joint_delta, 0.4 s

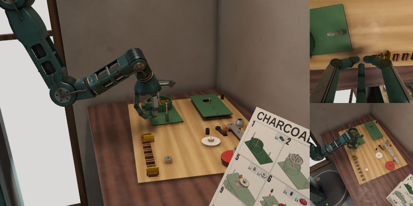R joints 11 12 106 34 -94 130, 471 -12 75, 0 0 -100, -65 -76 0, 12, tips 0 -14 152, 13 7 152, -13 7 153. Torso joints 757. Base. Camera 241 -1107 562, 21 91 -37, 97 -25 -5

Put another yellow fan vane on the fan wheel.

R570442555427570618500t500500500i500500501m500500500 B500500500
